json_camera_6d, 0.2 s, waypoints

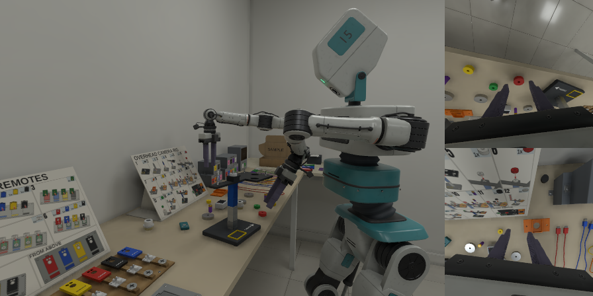R -66 85 1373, 0 99 12, 58 -10 81, 46. L 198 235 1122, -50 86 10, 0 12 -99, 56. Base. Camera 429, 0 -99 -12
{"right": {"position": [-0.066, 0.085, 1.373], "rotation": [-0.811, -0.074, 0.580, 0.585, -0.097, 0.806], "gripper": 0.046}, "left": {"position": [0.198, 0.235, 1.122], "rotation": [0.866, 0.497, 0.060, 0.000, 0.119, -0.993], "gripper": 0.056}, "base": [0.000, 0.000, 0.000]}

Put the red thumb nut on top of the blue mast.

{"right": {"position": [-0.066, 0.086, 1.373], "rotation": [-0.811, -0.075, 0.580, 0.585, -0.097, 0.805], "gripper": 0.045}, "left": {"position": [0.188, 0.253, 1.124], "rotation": [0.866, 0.497, 0.059, 0.000, 0.119, -0.993], "gripper": 0.056}, "base": [0.000, 0.000, 0.000]}
